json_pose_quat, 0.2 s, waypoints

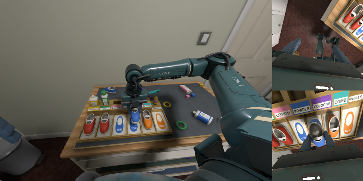R 397 -164 108, 1 -2 -100, -30 -95 1, 42. L 330 238 252, 0 0 -100, 0 -100 0, 110. Base. Camera 109 -37 465, 73 -35 -59, -43 -90 0
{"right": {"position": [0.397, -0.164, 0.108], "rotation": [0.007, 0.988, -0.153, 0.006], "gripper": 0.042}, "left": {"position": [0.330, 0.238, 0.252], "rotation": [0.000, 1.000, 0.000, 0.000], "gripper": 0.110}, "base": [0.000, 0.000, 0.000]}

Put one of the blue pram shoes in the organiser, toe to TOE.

{"right": {"position": [0.393, -0.155, 0.080], "rotation": [0.005, 0.986, -0.167, 0.008], "gripper": 0.036}, "left": {"position": [0.329, 0.237, 0.252]}}
